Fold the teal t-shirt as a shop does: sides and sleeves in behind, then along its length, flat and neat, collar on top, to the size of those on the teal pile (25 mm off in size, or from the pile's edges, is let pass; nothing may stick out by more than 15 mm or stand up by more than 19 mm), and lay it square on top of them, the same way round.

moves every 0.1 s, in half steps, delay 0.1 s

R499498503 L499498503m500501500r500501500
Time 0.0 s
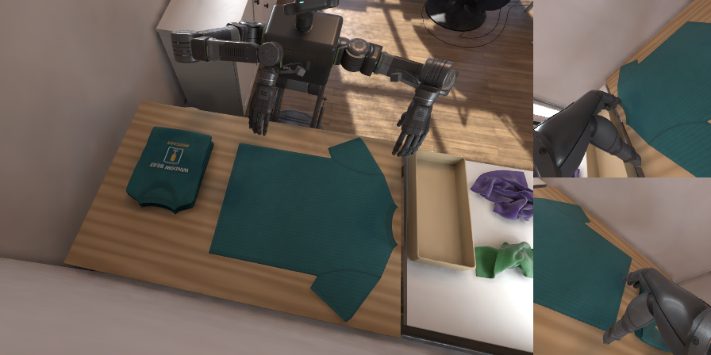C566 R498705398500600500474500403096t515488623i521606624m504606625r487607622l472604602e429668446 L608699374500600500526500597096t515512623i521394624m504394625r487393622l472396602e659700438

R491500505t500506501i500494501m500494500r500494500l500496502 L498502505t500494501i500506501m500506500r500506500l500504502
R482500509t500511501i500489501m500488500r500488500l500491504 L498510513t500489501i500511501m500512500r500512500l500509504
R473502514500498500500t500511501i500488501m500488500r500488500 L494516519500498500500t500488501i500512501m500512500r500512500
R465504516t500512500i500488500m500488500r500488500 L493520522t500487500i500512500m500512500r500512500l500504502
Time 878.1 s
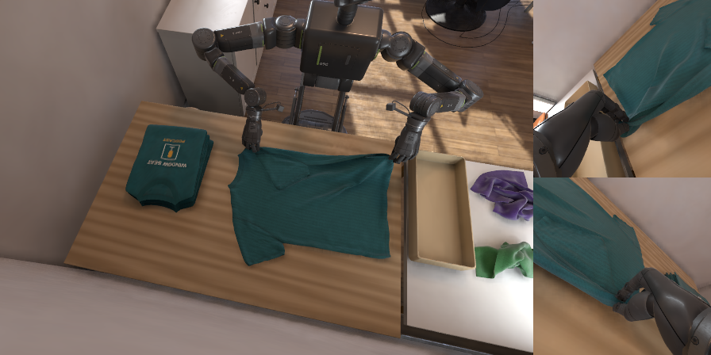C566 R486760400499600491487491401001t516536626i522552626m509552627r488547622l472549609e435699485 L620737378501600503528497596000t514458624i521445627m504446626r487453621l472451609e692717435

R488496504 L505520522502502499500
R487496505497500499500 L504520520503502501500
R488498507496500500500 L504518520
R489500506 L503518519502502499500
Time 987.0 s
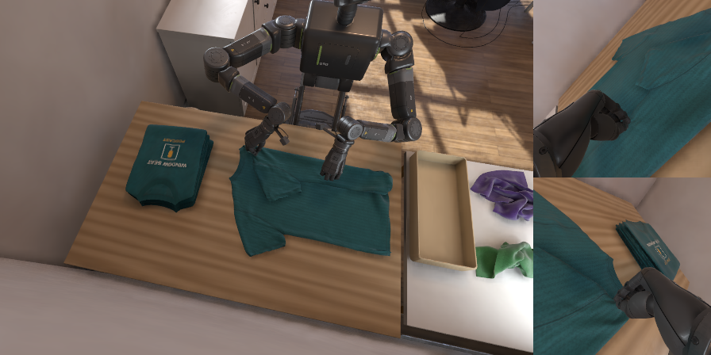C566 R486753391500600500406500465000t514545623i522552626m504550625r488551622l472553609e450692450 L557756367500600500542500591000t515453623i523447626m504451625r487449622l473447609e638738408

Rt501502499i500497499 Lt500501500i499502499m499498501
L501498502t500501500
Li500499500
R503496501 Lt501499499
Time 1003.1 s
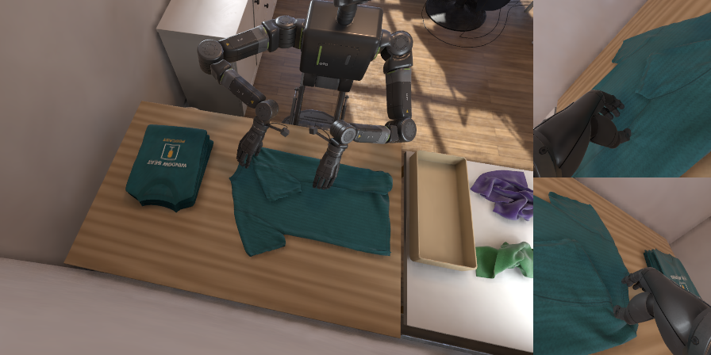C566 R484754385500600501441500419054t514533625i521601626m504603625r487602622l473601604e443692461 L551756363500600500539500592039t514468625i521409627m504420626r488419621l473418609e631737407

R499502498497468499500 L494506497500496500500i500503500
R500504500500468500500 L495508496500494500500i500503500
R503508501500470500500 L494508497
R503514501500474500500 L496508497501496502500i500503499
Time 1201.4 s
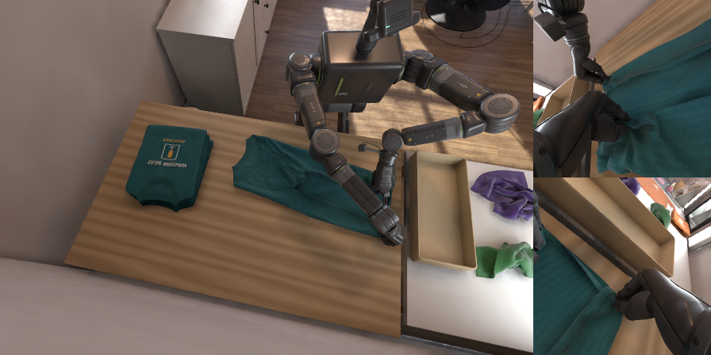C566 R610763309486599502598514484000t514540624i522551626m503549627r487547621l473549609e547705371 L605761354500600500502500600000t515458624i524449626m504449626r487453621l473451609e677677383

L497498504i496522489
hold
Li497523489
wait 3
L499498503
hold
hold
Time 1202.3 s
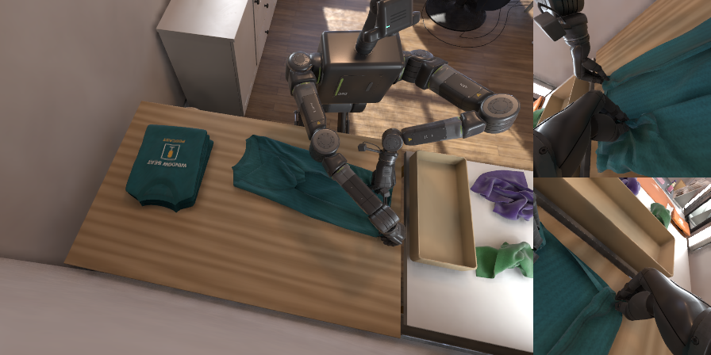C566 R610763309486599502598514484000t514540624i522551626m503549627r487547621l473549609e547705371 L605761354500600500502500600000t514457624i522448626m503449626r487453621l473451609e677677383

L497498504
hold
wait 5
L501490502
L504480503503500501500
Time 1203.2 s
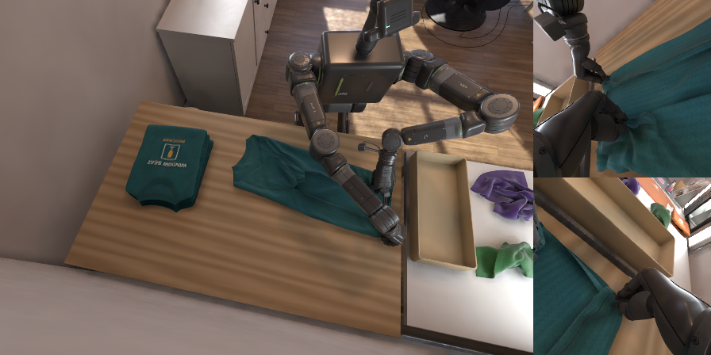C566 R610763309486599502598514484000t514540624i522551626m503549627r487547621l473549609e547705371 L605761355500600500502500600000t514457624i522448626m503449626r487453621l473451609e677677383

L506474503504500500500
L509472504506500499500
L510470506506500499500
L511470508507498501500
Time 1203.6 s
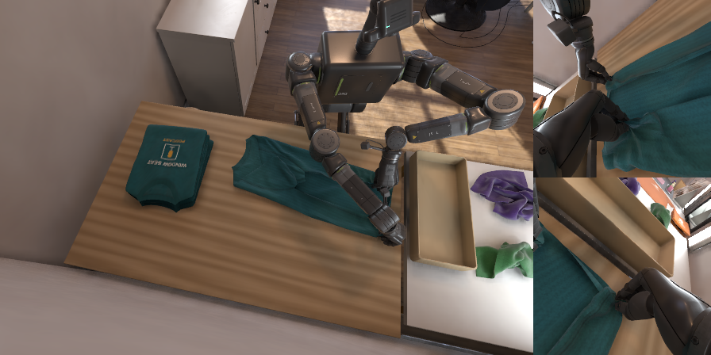C566 R610763309486599502598514484000t514540624i522551626m503549627r487547621l473549609e547705371 L607756355500600504502496600000t514457624i522448626m503449626r487453621l473451609e680673387

L513470511507498501500
L513472516509498500500
L514476518508496498500e514478518
L513480520506496499500
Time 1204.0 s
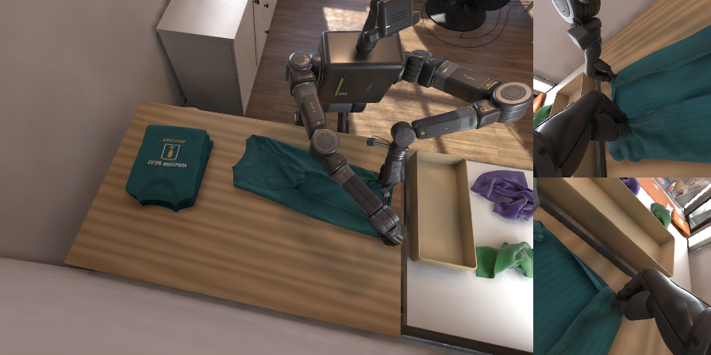C566 R610763309486599502598514484000t514540624i522551626m503549627r487547621l473549609e547705371 L610750357500600509501491600000t514457624i522448626m503449626r487453621l473451609e683670390

L511482517506498499500
L510484515506498499500
hold
L500496504
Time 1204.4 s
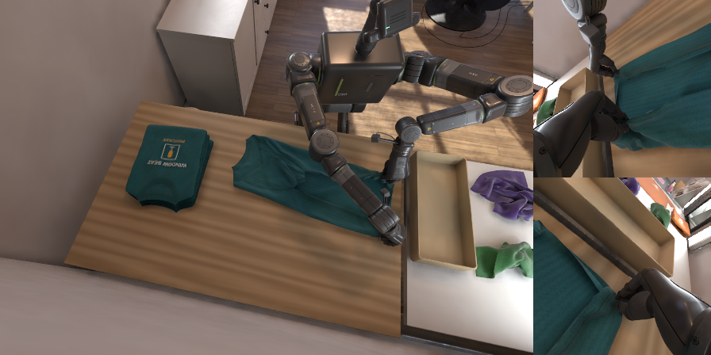C566 R610763309486599502598514484000t514540624i522551626m503549627r487547621l473549609e546706371 L613747361500599513499487599000t514457624i522448626m503449626r487453621l473451609e686667393

hold
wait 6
L497502495498500501500
L497506490
L499510485497500499500
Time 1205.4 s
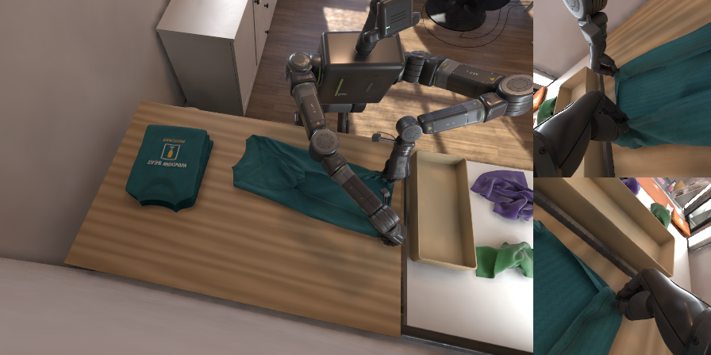C566 R610763309486599502598514484000t514540624i522551626m503549627r487547621l473549609e546706371 L613747361500599513499487599000t514457624i522448626m503449626r487453621l473451609e686668393

L498512483497500499500
L497514481496500500500
L497516481
L498520483
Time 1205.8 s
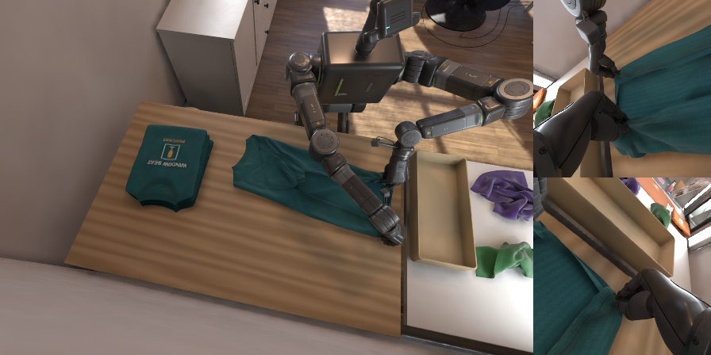C566 R610763309486599502598514484000t514540624i522551626m503549627r487547621l473549609e546706371 L613750357500599511499489599000t514457624i522448626m503449626r487453621l473451609e685670391

L498522483502500499500
L498522483
L499522485503500501500e493512490
L499522489e494510492
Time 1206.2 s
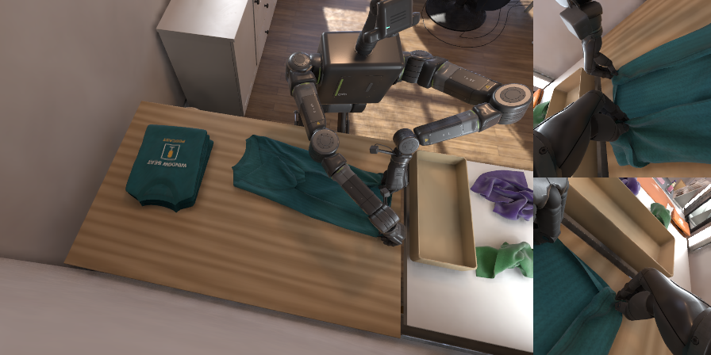C566 R610763309486599502598514484000t514540624i522551626m503549627r487547621l473549609e546706371 L613755353500599512499488599000t514457624i522448626m503449626r487453621l473451609e684673389

L498522492502500499500
L497518495
L497512495500500500500
hold
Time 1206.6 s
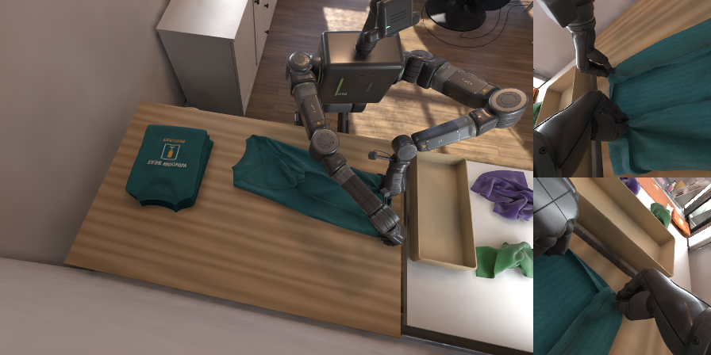C566 R610763309486599502598514484000t514540624i522551626m503549627r487547621l473549609e546705371 L613760350500599514499486599000t514457624i522448626m503449626r487453621l473451609e682675387

L498500501
L498498501
hold
Lt505466481i497523489
L498498501t504477488i498513494m501505496r500494501l498494501
L499498498t502501497i499495500m501491499r499483502l497485501
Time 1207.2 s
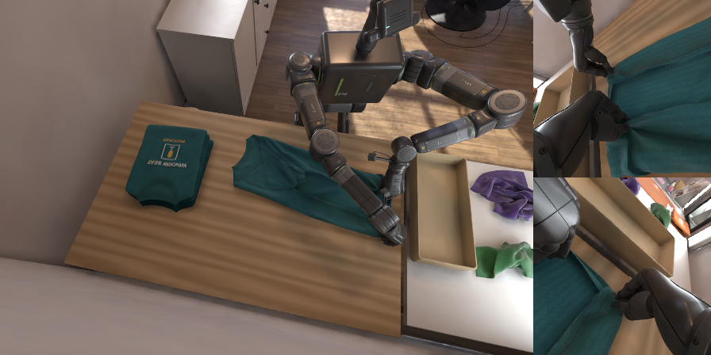C566 R610763309486599502598514484000t514540624i522551626m503549627r487547621l473549609e546705371 L613761350500599514499486599000t514457624i522448626m503449626r487453621l473451609e682676387

L498498496t501518500i499484499m501488499r500482501l499481501
L498498496t501522501i500483500m501483500r501487499l502486500
L498496496t500520502i500485499r501492499l502490499
L500496496t500508501i500494500r500494499l501494499
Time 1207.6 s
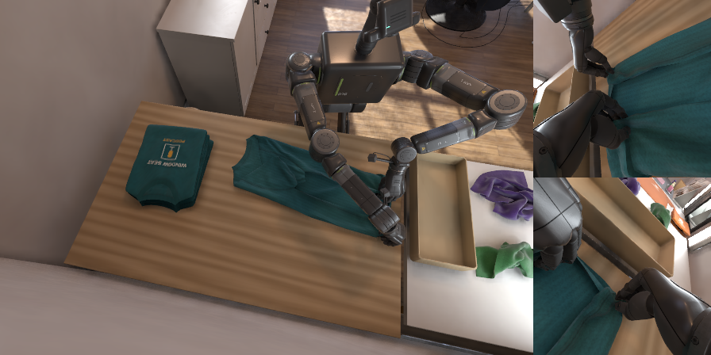C566 R610763309486599502598514484000t514540624i522551626m503549627r487547621l473549609e546705371 L613761349500599514499486599019t515470624i521435626m504436625r487436622l471433610e682676387

L499498494t500501500i500499499m500498500
L499498494i500501500
L498498492
L498496492497500499500
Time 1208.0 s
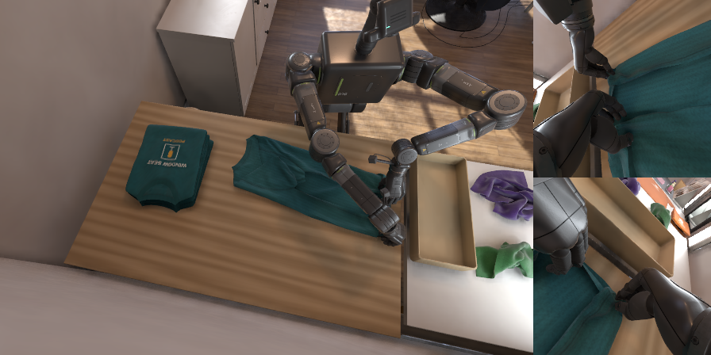C566 R610763309486599502598514484000t514540624i522551626m503549627r487547621l473549609e546705371 L613761347500599514499486599033t515477624i521429625m504429625r487430621l472427609e682677386

L497496490496500500500
L498496488496500500500
L500496487496500500500
L498494488496500500500
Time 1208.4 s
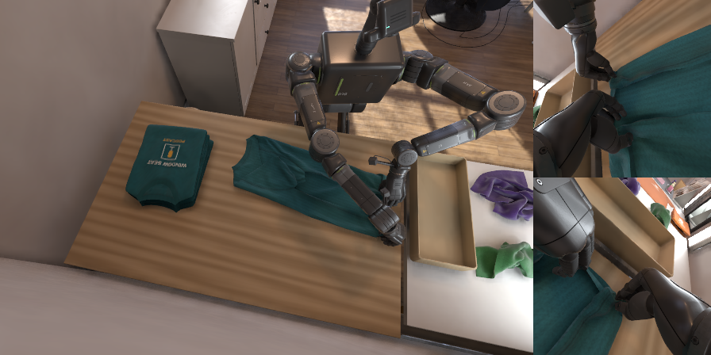C566 R610763309486599502598514484000t514540624i522551626m503549627r487547621l473549609e546705371 L613761345500599512499488599033t515477624i521430625m504429625r487430621l472427609e682677386

L499492494496498500500
L501488497495494498500
L501478502493490499500e496486502
L501470506493488499500e496482502
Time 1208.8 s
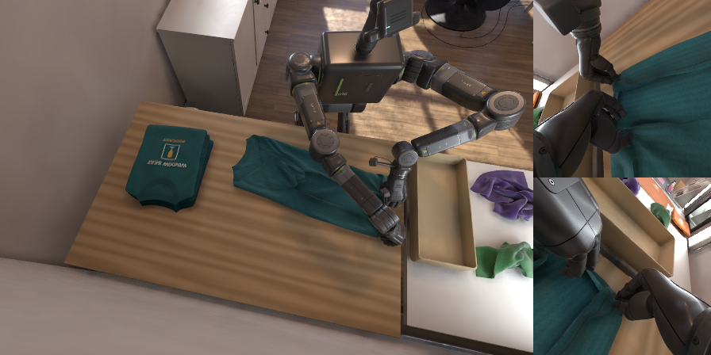C566 R610763309486599502598514484000t514540624i522551626m503549627r487547621l473549609e546705371 L613759343500600507496492600033t515477624i521430625m504429625r487430621l472427609e681676386

L502464508493486499500e496482505
L502462508493484499500e496482505
L503466510493484499500e496480505
L504474512495484498500
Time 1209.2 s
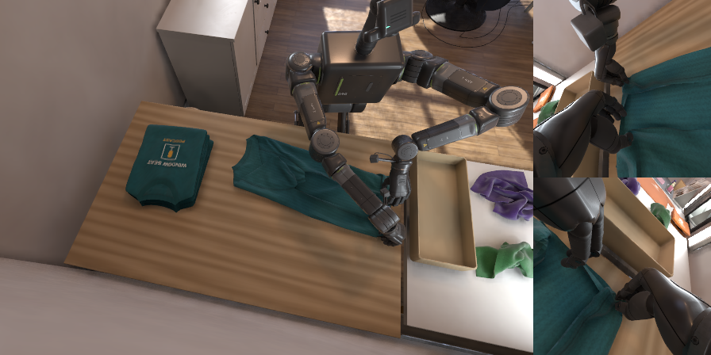C566 R610763309486599502598514484000t514540624i522551626m503549627r487547621l473549609e546705371 L614753343499600502487497599033t515477624i521430625m504429625r487430621l472427609e681672387

L504480512496480497500
L505486513499476498500
L506488515500474500500
L508490519500474500500
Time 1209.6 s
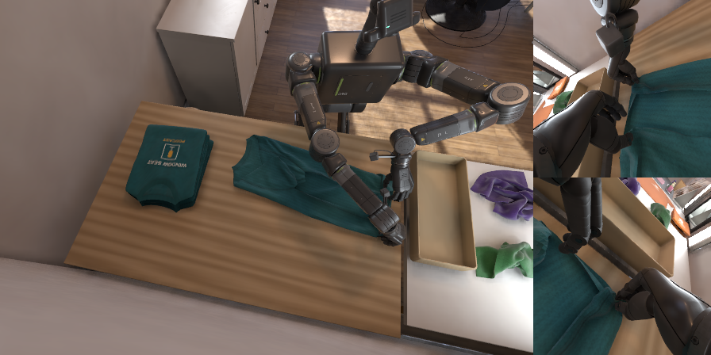C566 R610763309486599502598514484000t514540624i522551626m503549627r487547621l473549609e546705371 L615748346500600500472500596033t515477624i521430625m504429625r487430621l472427609e679670387

L509490520500474500500
L509490522500476500500
L510490524500474500500
L511490526502474499500e491486500
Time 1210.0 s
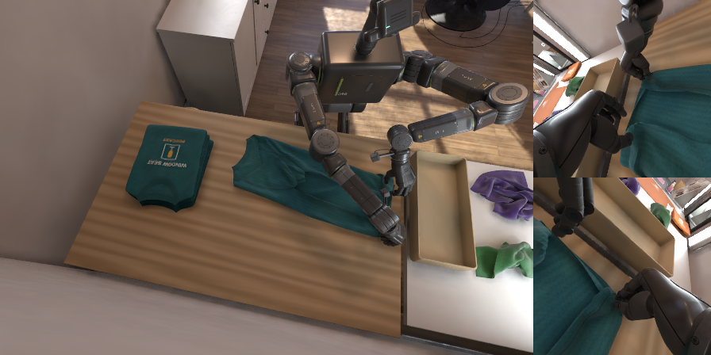C566 R610763309486599502598514484000t514540624i522551626m503549627r487547621l473549609e546705371 L617747350500600500454500589033t515477624i521430625m504429625r487430621l472427609e678669387

L512492527502474499500
L514492531499474498500
L513494534499474498500
L514494535500474500500
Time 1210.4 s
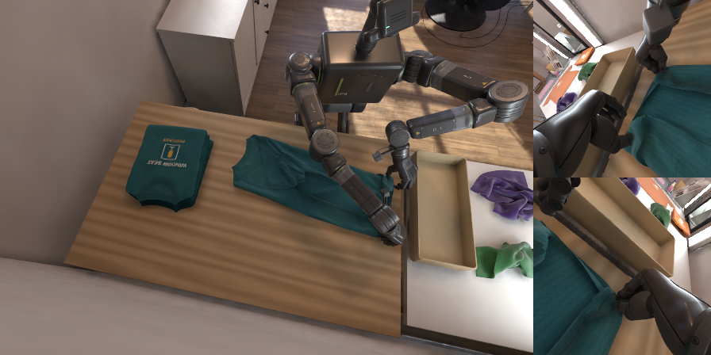C566 R610763309486599502598514484000t514540624i522551626m503549627r487547621l473549609e546705371 L621745356500600499435501576033t515477624i521430625m504429625r487430621l472427609e676666387

L516496535500476500500
L515496533502476499500
L509498522502486499500
hold
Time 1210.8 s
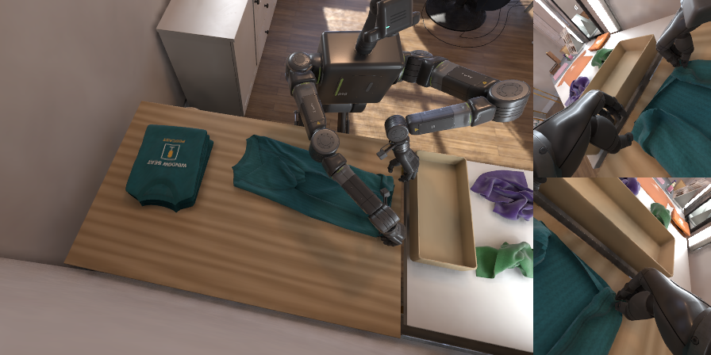C566 R610763309486599502598514484000t514540624i522551626m503549627r487547621l473549609e546705371 L624745362500600500424500565033t515477624i521430625m504429625r487430621l472427609e676666387

hold
hold
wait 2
L491498500500504500500t500503500i500497500m500497500r500496500l500497500
L486498499500510500500t500506500i500494500m500494500r500494500l500494500
